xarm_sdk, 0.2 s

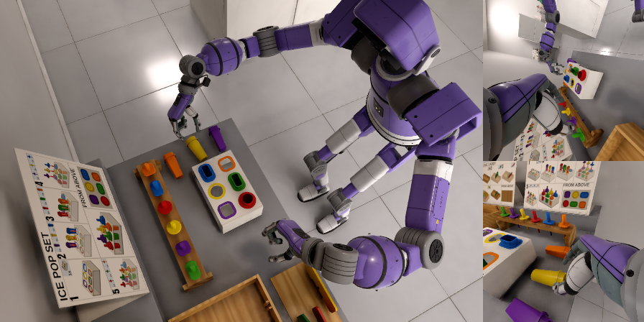R 605 -240 67, -9 56 -82, 99 16 0, 28, tips 15 16 124, 15 74 125, 6 43 74, -10 41 66. L 581 248 242, 60 -15 -79, 24 97 0, 32, tips 15 -14 124, 15 -80 126, 7 -43 74, -10 -40 66. Base. Camera 788 426 1234, -23 -38 -90, -89 45 3
right.set_servo_cartesian([604.8, -240.4, 67.0, -179.7, -34.7, 98.8])
right.set_gripper_position(248)
right.move_thumb(15.3, 15.8, 124.3)
right.move_index(15.1, 74.5, 125.0)
right.move_middle(6.4, 43.2, 74.0)
right.move_ring(-9.7, 40.5, 65.9)
left.set_servo_cartesian([581.1, 247.8, 242.3, -179.9, 37.9, 166.2])
left.set_gripper_position(284)
left.move_thumb(14.5, -14.4, 124.1)
left.move_index(14.6, -79.7, 125.6)
left.move_middle(6.5, -43.2, 73.9)
left.move_ring(-9.8, -40.4, 65.5)
base.move(0.0, 0.0, 0.0)

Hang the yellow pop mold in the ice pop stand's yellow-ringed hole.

right.set_servo_cartesian([604.7, -240.4, 51.9, -179.6, -34.8, 98.8])
right.set_gripper_position(199)
right.move_thumb(15.3, 18.4, 124.1)
right.move_index(15.3, 73.4, 124.9)
right.move_middle(6.4, 43.2, 73.6)
right.move_ring(-9.7, 40.5, 65.4)
left.set_servo_cartesian([581.2, 247.8, 242.2, -179.9, 37.9, 166.2])
left.set_gripper_position(285)
left.move_thumb(14.6, -14.5, 124.1)
left.move_index(14.6, -80.0, 125.6)
left.move_middle(6.5, -43.6, 73.3)
left.move_ring(-9.8, -40.6, 65.3)
base.move(-0.1, 0.0, 0.0)
